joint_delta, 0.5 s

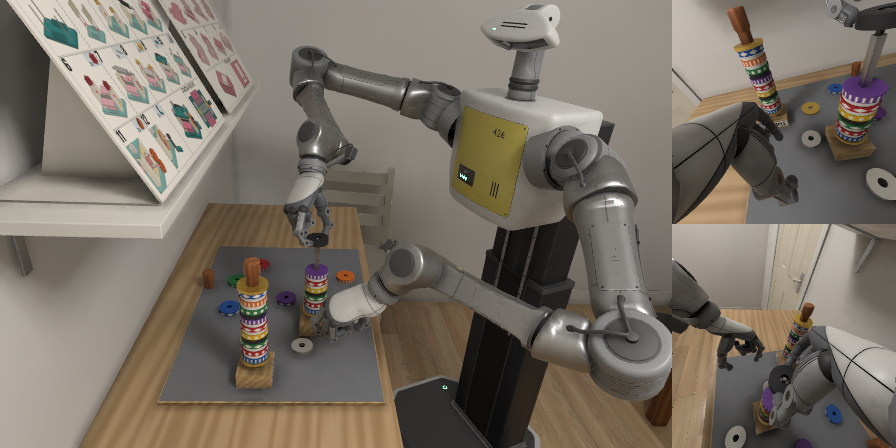R joints 93 56 -99 127 53 -35 87, 549 5 1102, -20 27 -94, 85 53 -3, 28, tips 15 19 123, 17 78 123, 7 49 68, -11 47 60. L joints 36 57 -57 129 32 -62 79, 550 140 965, -9 -33 -94, -99 13 4, 39, tips 13 -13 128, 16 -89 129, 7 -47 80, -11 -43 71. Torso joints 811. Base. Camera 882 816 1569, -38 -82 -44, -92 40 5

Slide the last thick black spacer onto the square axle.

R452486504488447494511485t500509499i501491498m500499501r500499500 L500500500500500500500501t500500500m500500500r500500500 B500500500
